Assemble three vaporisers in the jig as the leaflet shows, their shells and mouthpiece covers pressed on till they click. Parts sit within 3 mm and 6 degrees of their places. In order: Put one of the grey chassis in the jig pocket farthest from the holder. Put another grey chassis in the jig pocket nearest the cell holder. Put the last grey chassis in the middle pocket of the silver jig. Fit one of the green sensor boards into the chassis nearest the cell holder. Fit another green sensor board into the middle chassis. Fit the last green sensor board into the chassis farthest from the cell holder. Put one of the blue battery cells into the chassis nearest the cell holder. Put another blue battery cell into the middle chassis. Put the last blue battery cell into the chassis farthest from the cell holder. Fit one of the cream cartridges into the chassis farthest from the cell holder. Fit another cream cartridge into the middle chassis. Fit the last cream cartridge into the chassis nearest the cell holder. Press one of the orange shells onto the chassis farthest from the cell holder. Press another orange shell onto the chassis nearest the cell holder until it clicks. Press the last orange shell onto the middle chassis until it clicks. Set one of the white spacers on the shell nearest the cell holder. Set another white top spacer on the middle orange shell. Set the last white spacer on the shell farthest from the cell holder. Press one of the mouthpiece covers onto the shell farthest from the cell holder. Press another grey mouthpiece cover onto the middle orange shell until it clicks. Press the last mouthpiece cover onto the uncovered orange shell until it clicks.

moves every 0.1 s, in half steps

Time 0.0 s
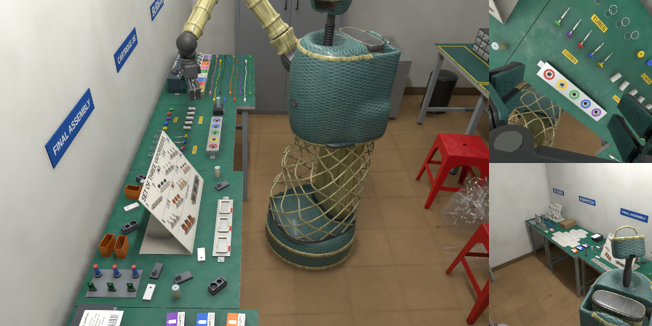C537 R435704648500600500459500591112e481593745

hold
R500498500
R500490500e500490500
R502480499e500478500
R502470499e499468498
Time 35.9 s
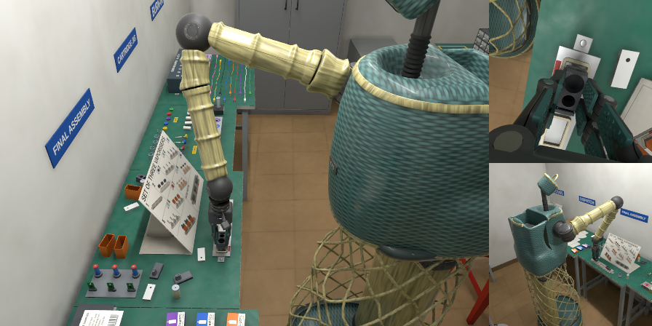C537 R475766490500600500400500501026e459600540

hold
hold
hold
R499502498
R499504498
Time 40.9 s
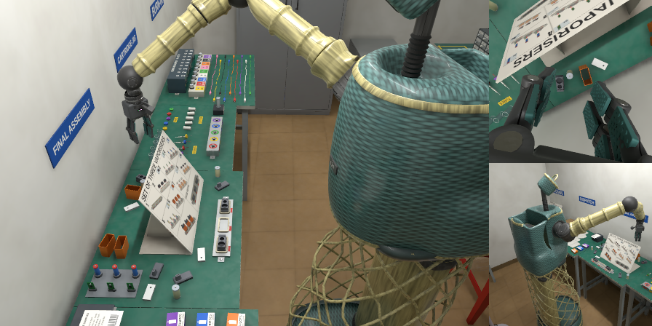C537 R396706565501600499427500432050e491584598

R452578553501484502500
R462588547501482504500
R471594541501482504500e473574502
R478596537501482502500e474576499
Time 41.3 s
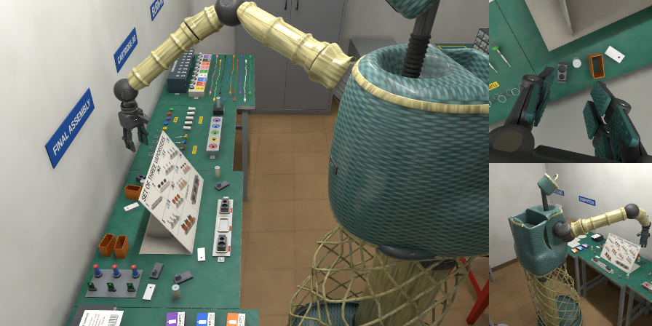C537 R388722575501600499435500424050e484600598

R483602533501484502500e474576495
R488602524501484502500e478572494
R494598517501484502500e482566492
R495586510501486504500e479562489
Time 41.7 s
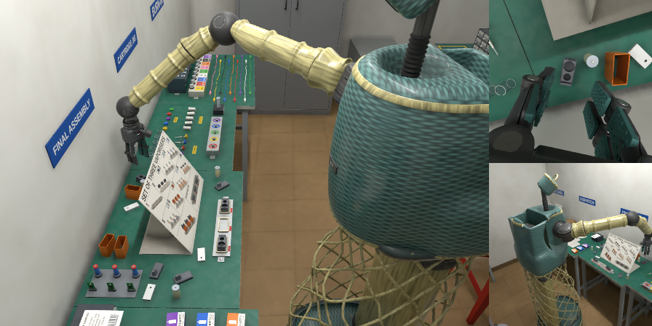C537 R384746583501600500447500415050e479616596

R498578505501488502500e489560494
R499566503501490502500e492554497
R500556500501492502500e494544496
R499542498
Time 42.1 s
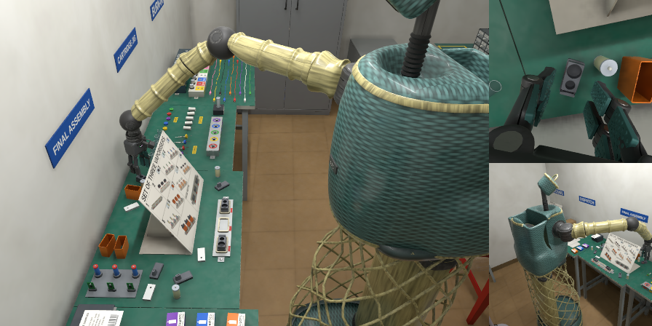C537 R383761585501600500453500412050e476628595

R502532495
R501516497
R501506497
hold
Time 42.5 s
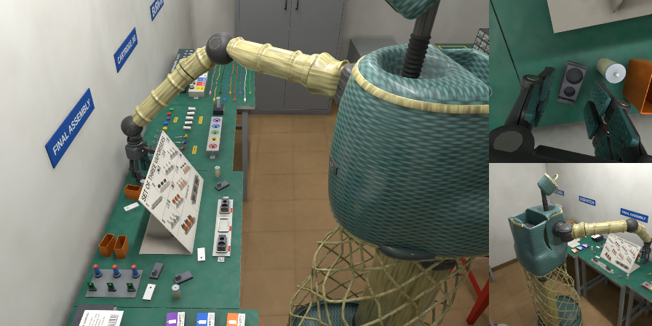C537 R383766584500600500454500411050e475632594

hold
hold
R502498499
hold
R502496499
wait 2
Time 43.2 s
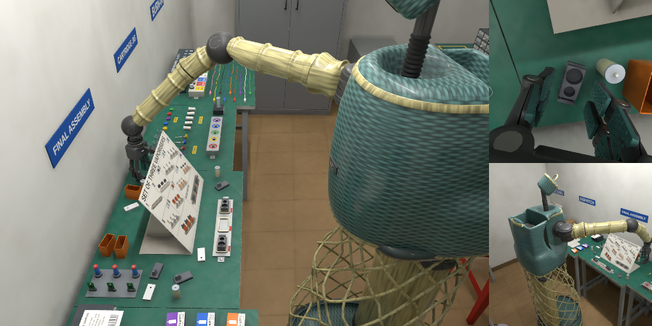C537 R383765584500600500454500411050e475631594

R501502497
R503518497
R504534499
R502530499
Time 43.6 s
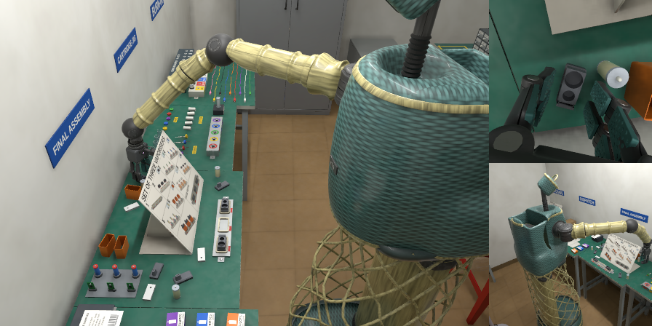C537 R384769584500600500454500411050e475634593

R502516499
hold
R502500499
R500498500500500500469
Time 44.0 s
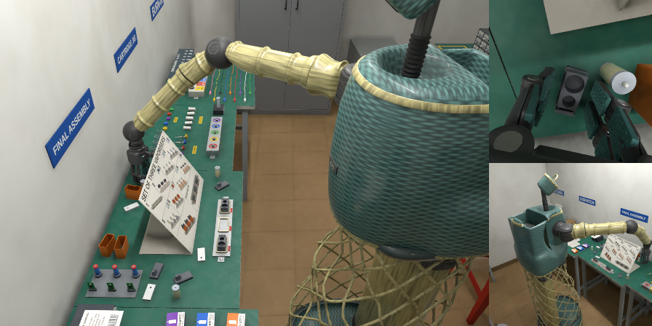C537 R384772584500600500454500411050e474635592

hold
hold
hold
hold
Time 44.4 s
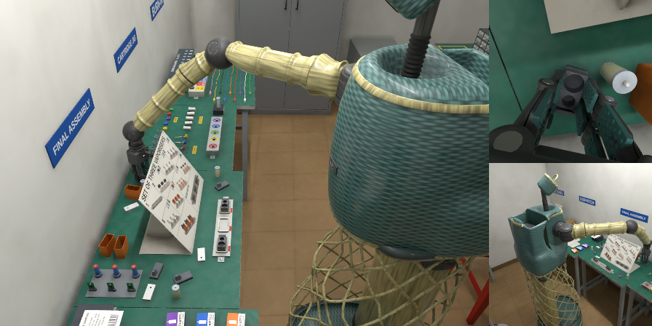C537 R384772584500600500454500411026e474636592

hold
R502496499
R505478507500502500490
R508458516500506500500
R515438528500512500500
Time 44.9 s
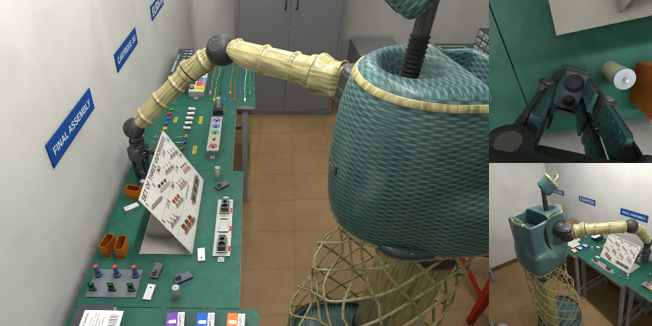C537 R385767586500600500452500412026e476632595

R526430539500514500500e534446543
R539426549500516500500e548444556
R549426554499520498500
R560430556499520498500
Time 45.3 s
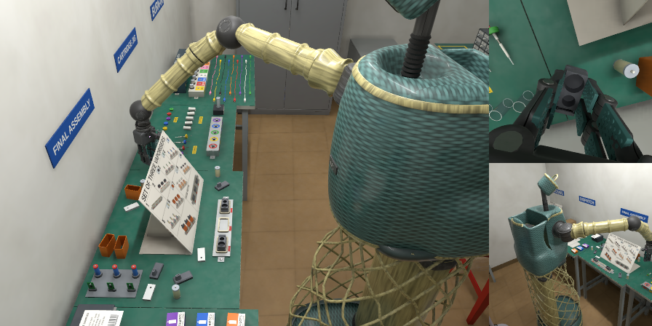C537 R392752596500600500441500419026e486619606

R566434554499520498500
R577438547501520497500
R584444538501520497500e582454560
R592452522502518499500
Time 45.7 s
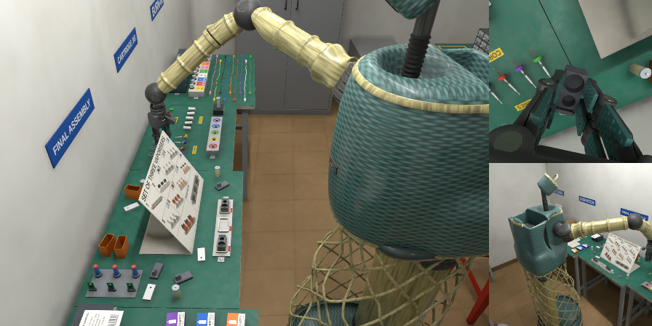C537 R409739607500600500430500429026e503607619

R598460504499518498500
R598472481499520498500
R595486458501520497500e558470527
R587498436501520497500e535474512
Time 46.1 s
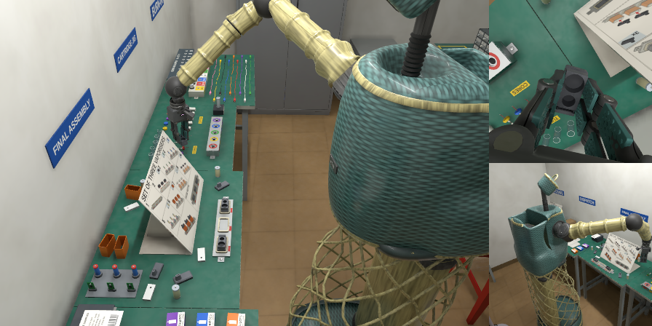C537 R427733605499600500421499438026e519599628

R578508424501520497500e514474499
R569514417501520497500e495474487
R562520411499520498500e482478481
R557522409499518498500e468480474
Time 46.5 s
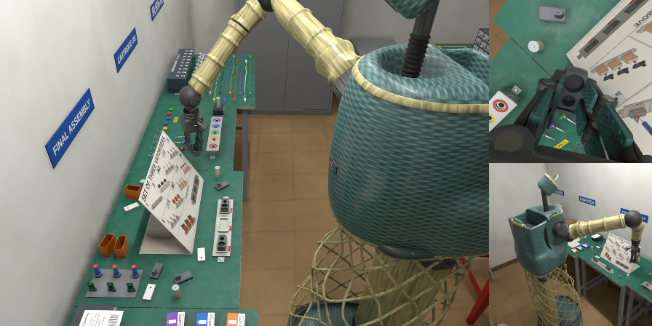C537 R444736586500600500412500453026e519593626

R554526408499518498500e459482467
R548528408498520501500e452486461
R546530409498520501500e446492456
R545528407499518498500e441498454
